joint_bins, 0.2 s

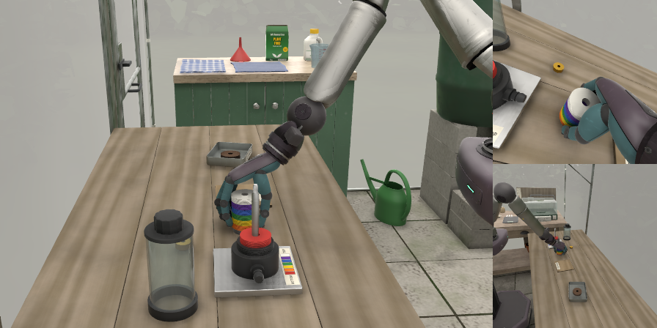R joints 34 49 36 112 2 -9 -20, 560 50 24, 0 28 -96, 100 9 3, 45, tips 15 14 124, 21 74 126, 3 75 125, -12 67 121, -28 69 109. Torso joints 737. Base. Camera 424 1017 499, 13 -93 -35, -99 -13 0

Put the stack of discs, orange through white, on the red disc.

136 113 138 128 127 146 129 80 128 128 128 128 128 128 128 128 128 128 128 128 128 128 128 128 128 128 128
